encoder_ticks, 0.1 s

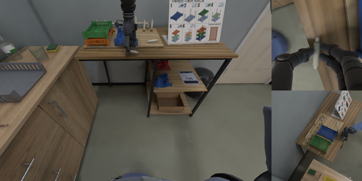R joints 133 7 -134 88 -54 43 -170, 838 1 40, 1 1 -100, 93 -37 0, 12, tips 0 -18 176, 15 17 178, -15 17 178. Torso joints 403. Base. Camera 136 -6 380, 69 -3 -72, -5 -100 0
3560,2132,519,3047,1439,2540,109,12,0,-18,176,15,17,178,-15,17,178,403,0,0,2048

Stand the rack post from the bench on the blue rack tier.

3568,2130,519,3041,1434,2552,103,0,0,-11,174,15,12,176,-15,11,176,403,0,0,2048
